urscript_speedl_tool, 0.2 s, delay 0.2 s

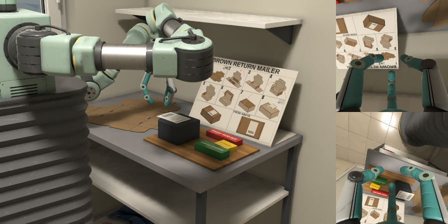R -17 349 1178, 0 100 0, -56 0 83, 44, tips 0 -30 147, 26 15 147, -26 15 147. L 47 346 1623, 64 61 48, -76 39 52, 44, tips 0 30 146, 26 -15 147, -26 -15 146. Base. Camera 592, 0 31 95, 100 -1 0

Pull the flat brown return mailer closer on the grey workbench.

speedl(in_tool([0.000, 0.000, 0.000, 0.00, 0.00, 0.00]), a=5) # right
rq_move(175) # right
set_thumb([0.000, 0.000, 0.000]) # right
set_index([0.000, 0.000, 0.000]) # right
set_middle([0.000, 0.000, 0.000]) # right
speedl(in_tool([0.094, 0.069, 0.054, -0.30, 0.32, -0.30]), a=5) # left
rq_move(176) # left
set_thumb([0.000, 0.000, 0.000]) # left
set_index([0.000, 0.000, 0.000]) # left
set_middle([0.000, 0.000, 0.000]) # left
set_base([0.000, 0.000, 0.00])
